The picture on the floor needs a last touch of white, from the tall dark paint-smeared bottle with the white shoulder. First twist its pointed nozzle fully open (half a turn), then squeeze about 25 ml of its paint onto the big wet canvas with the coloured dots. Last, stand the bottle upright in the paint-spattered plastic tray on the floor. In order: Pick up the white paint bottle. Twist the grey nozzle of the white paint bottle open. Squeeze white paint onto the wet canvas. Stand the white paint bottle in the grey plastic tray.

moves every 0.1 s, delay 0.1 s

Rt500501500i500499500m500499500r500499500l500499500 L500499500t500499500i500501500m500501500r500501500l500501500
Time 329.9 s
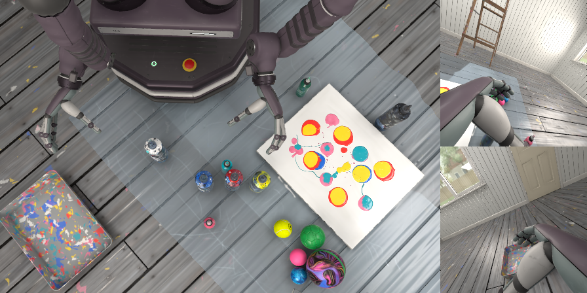C578 R393772313535549420408501460114t515476637i521609641m504609641r487610636l472611618e415660360 L518769314450549428419502558115t515524637i521391641m504391641r487390636l472389618e565666383

R501502501500499500500t500511502i500488500m500488500r500488500l501490503 L499498500500501499500t500489502i500512500m500512500r500512500l501510503
R502507502500497500500t500506502i500495500m500496500r500492500l501495502 L498497499500503498500t500487502l500512502
R505515505499493499500t500510503i500494500m500495500r500492500l500494501 L497495498499506495500t500484501i500511500m500512500r500512500l500514501
R508524508499490499500t500504501i500499500m500499500r500497500 L495492497499509492500t500487500i500512500m500512500r500512500l500511500
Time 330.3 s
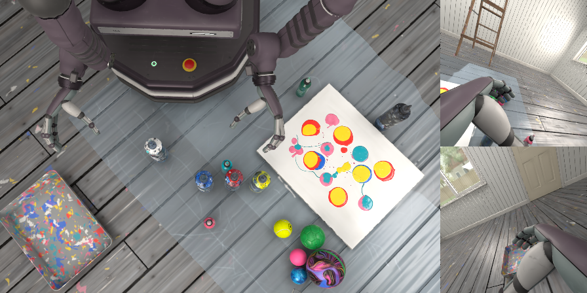C578 R394774313537549421409501458104t515483640i521602641m504603641r487601636l473604621e415661359 L518769314449549429420503559095t515512640i521402641m504402640r487401636l472401621e565666383

R513534511499485499500t500507501i500497500m500497500 L493489496499513488500t500488500i500512500m500512500r500512500l500512500
R516543513499482499500t500499499i500497500m500496500e499561465 L491487495499516486500t500488500i500512500m500512500r500512500l500512500
R518550514498479498500t499500500m500499500e499571464 L490485493499519484500t500489500i500512500m500512500r500512500l500511500
R520554515498477498500t500496499i500501500e498578468 L489484493499520483500t500491500i500512500m500512500r500512500l500512500
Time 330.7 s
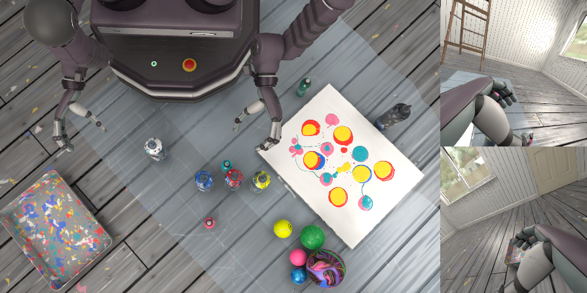C578 R399786317552548429419501442095t515488640i521597641m504599641r488598636l472601621e414679348 L515765313446556437432515572059t515493640i521420641m504420641r487420636l473419621e561660386

R520555516498476498500t500503500i500498500m500499500e498579474 L489484493499520483500t500494500i500512500m500512500r500512500l500512500
R521555516498476498500t500499499i500499500e500576480 L490484493499520483500t500496500i500511500m500511500r500511500l500505500
R520556514498477498500e502574486 L489484493499520483500t500496500i500505500m500505500r500505500l500505500
R519557511499477498500i500501500e504571492 L489484493499520483500t500494500i500504500m500504500r500503500l500503500
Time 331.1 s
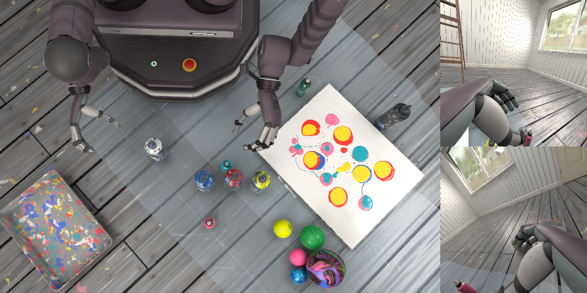C578 R407804322569545444437501423095t515487640i521597641m504598641r488598636l472601621e414704340 L512761311445566449453526585038t515486640i521434641m504434641r488433636l472430621e556653391

R517558508499477499500 L488484493499520483500t500504500m500501500
R516557504499476499500 L488484493499520483500t500499499i500504499m500503499
R514554500498478499500 L489484493499519484500t500496500i500500499m500501500
R512549498499481499500 L490486494498517485500t500494500i500501500m500501500
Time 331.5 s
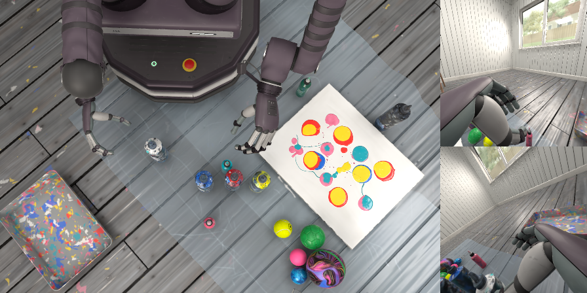C578 R413820325581544461456501410096t515487639i521597641m504598641r488598636l472601621e415720339 L508757310447574459475533591034t515485639i521437640m504436640r488434636l473432621e553649394

R509539497499485499500e491534504 L491488495499514488500t500492499i500503499m500502499
R506528497499489500500e487522503 L493491497499510491500t500499500i500499500m500499500
R503517498499493500500e488512502 L496494498500506494500i500498501
R502509499e493506501 L498497499
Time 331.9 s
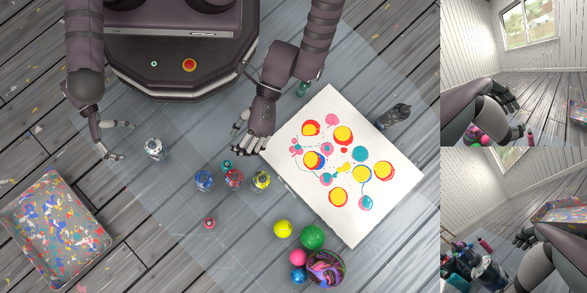C578 R416833324587542475472500404096t515487639i521597641m504598641r488598636l472601621e411734341 L506754308452581466495536593029t515480639i521436640m504436640r488434636l473432621e549645396

Re497501500
hold
hold
hold
hold
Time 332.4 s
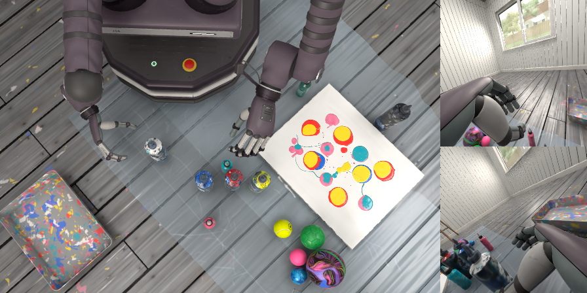C578 R416834324587542476474500404096t515487639i521597641m504598641r488598636l472601621e410734341 L506754308453582467496536593030t515480639i521436641m504435640r488434636l473432621e549645397

hold
L499498501
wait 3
R501500500 L500499501
R506503499
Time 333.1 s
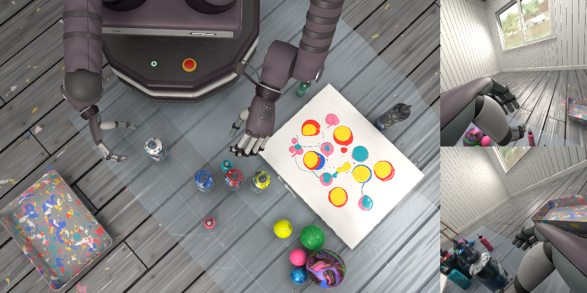C578 R416834324587542476474500404096t515487639i521597641m504598641r488598636l472601621e410734341 L506754308453582466496536593030t515480639i521436641m504435640r488434636l473432621e548645397

R513507497
R524513495
R533519493t500506500i500495500m500495500r500495500l500495500e515510503
R539522492
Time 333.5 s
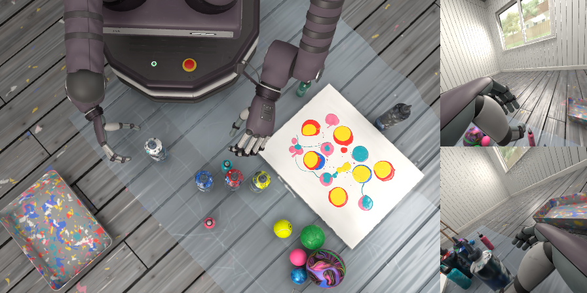C578 R421837323587542476474500404095t515487639i521597641m504597641r488598636l472600621e411735341 L506754308453582466496536593030t515480639i521436641m504435640r488434636l473432621e548644397

R539522492t500506500i500495500m500495500r500495500l500495500
R534520493t500502500i500499500m500499500r500496500l500497500
R528517493t500507501i500497500m500498500
R520513495t500501500m500497500l500499500
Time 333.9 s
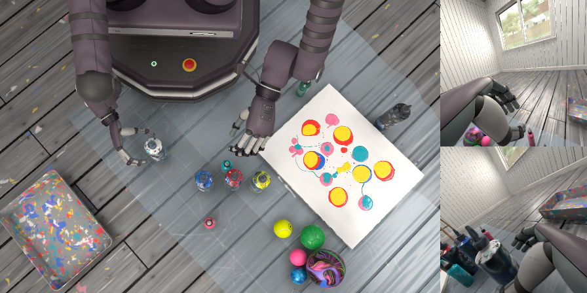C578 R433844321588542476474500404083t515494640i521592641m504592641r488591636l472594621e416739342 L506754308453582466496536593030t515480639i521436641m504435640r488434636l473432621e548644397

R514509496t500504500m500499500
R508505498t500497500m500499500
hold
hold
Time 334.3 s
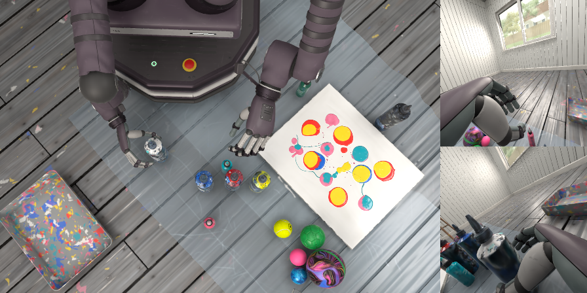C578 R437847320588542476474500404079t515496640i521589641m504590641r488590636l472593621e418741343 L506754308453582466496536593030t515480639i521436641m504435640r488434636l473432621e548644397

Rt500503500i500495500m500495500r500495500l500495500
hold
Ri500495500m500495500r500495500l500495500
R500499500t500503500i500495500m500495500r500495500l500495500
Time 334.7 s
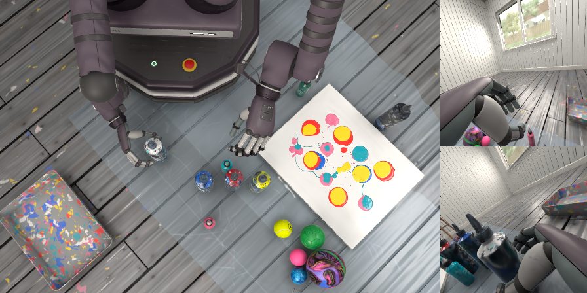C578 R437847320587542476474500404072t515498640i521584641m504585641r488585636l473588621e418741343 L506754308453581466496536593030t515480639i521436641m504435640r488434636l473432621e548644397

Rt500503500i500495500m500495500r500495500l500495500
Rt500503500i500495500m500495500r500495500l500495500
Rt500503500i500495500m500495500r500495500l500495500
Rt500504500i500495500m500495500r500495500l500495500
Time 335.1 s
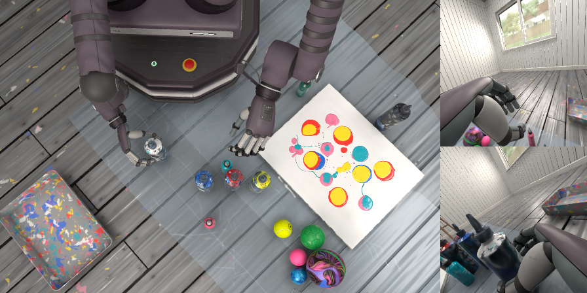C578 R437847319587542476474500404061t515502640i521578641m504578641r488578636l473581621e418741343 L506754308453581466496536593030t515480639i521436641m504435640r488434636l473432621e548644397

Rt500504500i500495500m500495500r500495500l500495500
Rt500504500i500495500m500495500r500495500l500495500
Rt500501500i500499500m500499500r500494500l500494500
Rt500508500i500496499m500498499
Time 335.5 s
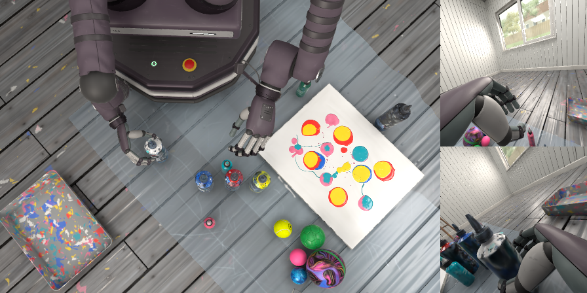C578 R437847319587542476474500404055t515504640i521574641m504574641r488572636l473574621e418741343 L506754308453581466496536593030t515480639i521436641m504435640r488434636l473432621e548644397

Rt501516499i500493498m500497499
R500499500501500500500t501521498i500490497m500495498r500497499
hold
R500499500t500522497i499486497m500491498l500497500
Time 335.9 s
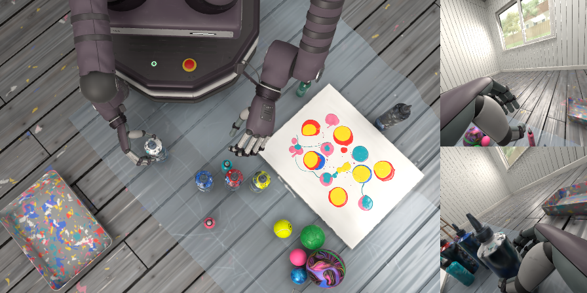C578 R437847319587542476474500404053t515506640i521574640m504574640r487571636l473572621e418740343 L506754308453581466496536593030t515480639i521436641m504435640r488434636l473432621e548644397

R500499500500500500500
hold
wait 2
R500496500 Lt500499500i500501499r500502500l500502500
R500492500e505495499 Lt500495500i500503499m500501500
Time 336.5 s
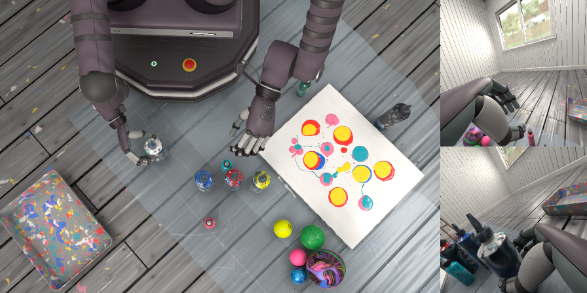C578 R437847319587543476474500404052t515506640i521574641m504574641r487571636l473569621e418740343 L506754308453582466496536593030t515480639i521436641m504435640r488435636l473432621e548644397

R500482500499500500500 Lt500500501i500501500m500499500
R500471500498500501500 Lt500497500i500502500m500501500
R500458500498500502500 Lt500501500i500500501m500502500
R500447500497500502500e511453494
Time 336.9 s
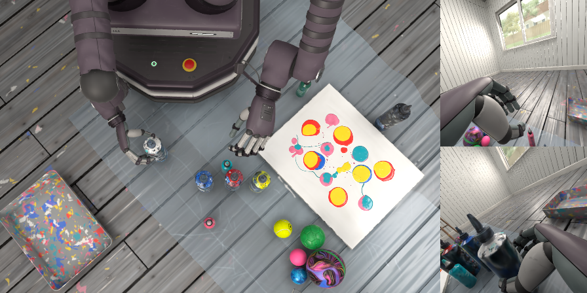C578 R437840319587543476473499404052t515506640i521574641m504574641r487571636l473569621e420734341 L506754308453581466496536593025t515477640i521438641m504436640r488436636l473434621e548645397

R500437500497500503500e513445496 Li500499500
R500433500496499503500e517439499 L499499500500501500500
R501431500496499504500e516438503 L495499498499502499500
R502432498496499504500e515438507 L490498494499505497500
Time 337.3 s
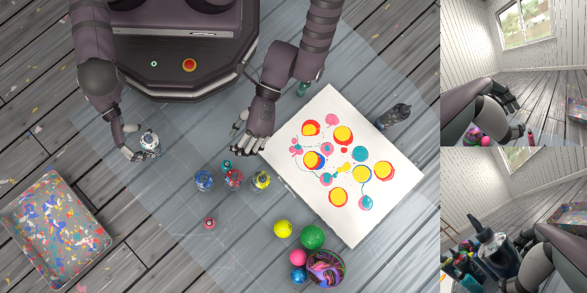C578 R437820319585546474474494404052t515506640i521574641m504574641r487571636l473569621e425715340 L505754308452581467497536593026t515479640i521437641m504438640r488436636l473434621e549644396

R505438492496500504500e515440510 L480495489499508494500
R509445484496500504500 L471492484499511491500
R515458472496499504500 L460489479499514488500
R520469462496499503500 L452488475499517486500
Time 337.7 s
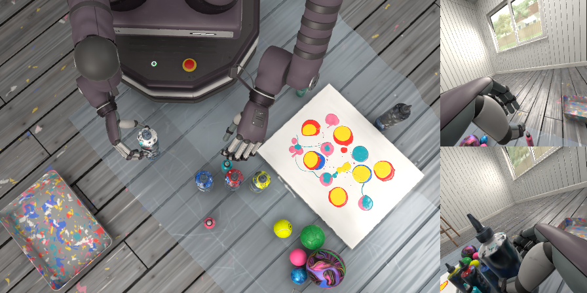C578 R440803315583549472474489404052t515506640i521574641m504574641r487571636l473569621e430697344 L498752304456585471510537592026t515479640i521437641m504438640r488436636l473434621e547645394

R524479452496499504500e515474512 L448489473499518484500
R528484445495500504500 L447492472499519483500
R529488441495500504500 L447498473499519483500
R529489441496500504500e514493507 L450504472498519483500
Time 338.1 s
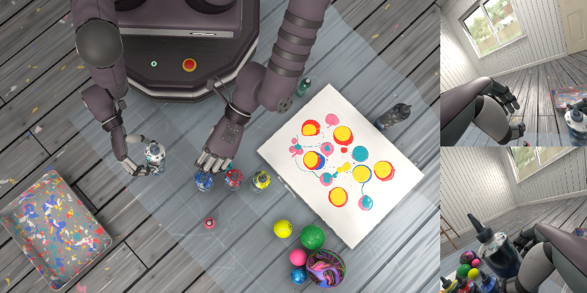C578 R448797299581551471476484404052t515506640i521574641m504574641r487571636l473569621e434690347 L482751296466592479535533588026t515479640i521437641m504438640r488436636l473434621e542646385

R527490446496500504500 L455509473498517485500
R523491453497500504500 L461512476497515486500
R518493465497500503500 L470512482498511489500
R512495475 L479509488498508492500
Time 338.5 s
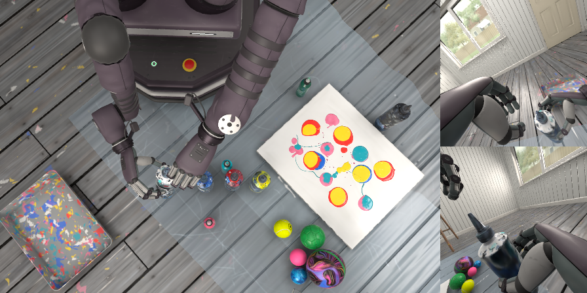C578 R456795282579553470477479405052t515506640i521574641m504574641r487571636l473569621e437689349 L469755288477596482555528579026t515479640i521437641m504438640r488436636l473434621e530648374

R507496486 L488505494
R503497493499501501500 L494502497
R501498498
hold
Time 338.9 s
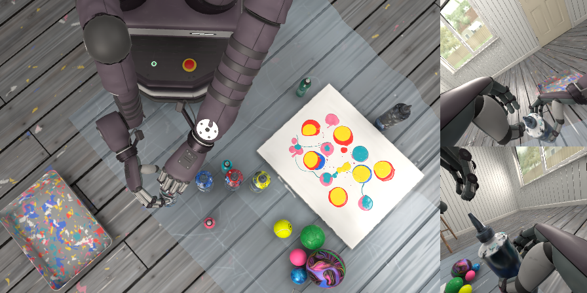C578 R458795279578554469477478405052t515506640i521574641m504574641r487571636l473569621e437689349 L466756286480596482559526577026t515479640i521437641m504438640r488436636l473434621e526648372

hold
hold
L499505500501500500500
L498511498t500497500i500504500m500503500r500504500l500503500
L496520496502501500500t500496499i500502499m500501500
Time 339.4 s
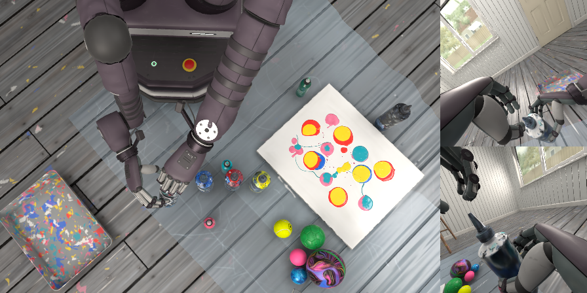C578 R458795279578554468477478405052t515506640i521574641m504574641r487571636l473569621e438689349 L466758286480596483559526577025t515478640i521438641m504438640r488438636l473435621e525649371

L495525495t500497500i500503500m500503500
L494525495t500496500i500502500m500501500l500501500
L495521496t500500501i500501500m500501500
L497513498500500501500t500501500
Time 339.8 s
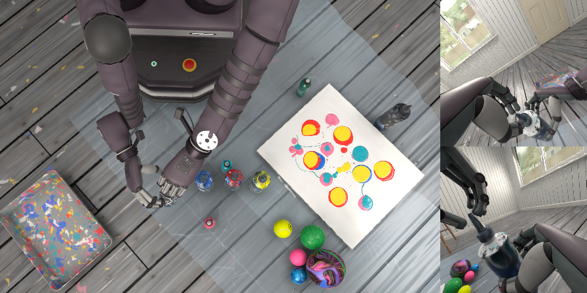C578 R458795279578554468477478405052t515506640i521574641m504574641r487571636l473569621e438689349 L464766284480597484559525577018t515474640i521442640m504441640r488440636l473438621e528655365

hold
hold
Lt500495500i500504500m500505500r500505500l500505500
hold
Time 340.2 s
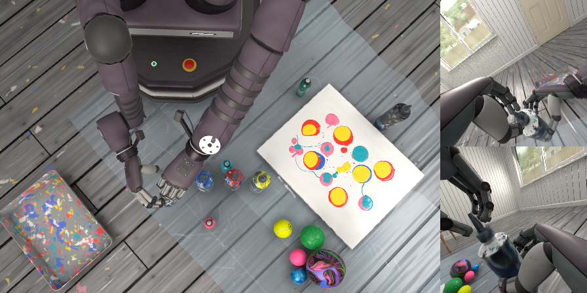C578 R458795279578554468477478405052t515506640i521574641m504574641r487571636l473569621e438689349 L464767284479597485559525577017t515474640i521442640m504442640r488442636l473439621e530658363

Lt500495500i500504500m500505500r500505500l500506500
Lt500496500i500504500m500505500r500505500l500506500
Lt500496500i500504500m500505500r500505500l500506500
Lt500501500i500499500m500505500r500505500l500506500
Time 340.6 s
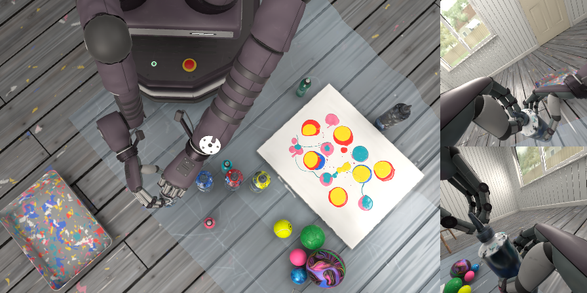C578 R458795279578554468477478405052t515506640i521574641m504574641r487571636l473569621e438689349 L464767284479597485559525577008t515470640i521446641m504448641r487448636l473446621e530658363

Lm500505500r500505500
Lt500495499i500503499m500500499
Lt501490498i500506499m500500499
Lt500491498m500499499
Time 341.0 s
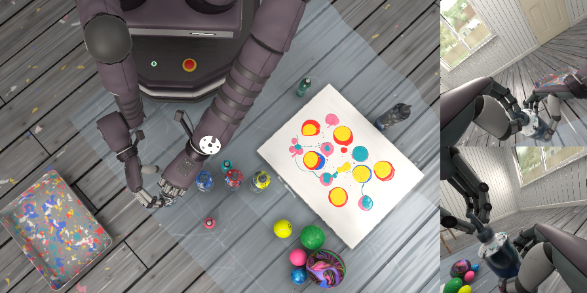C578 R458795279578554468477478405052t515506640i521574641m504574641r487571636l473569621e438689349 L464767284479597485559525577005t515468640i522446641m504452640r487454636l473451621e530658363

L499499500500498500500t500495499
L499500500502491501500
L499500501504482503500t501495498i499505498e528517497
L500500501507468505500t501494498
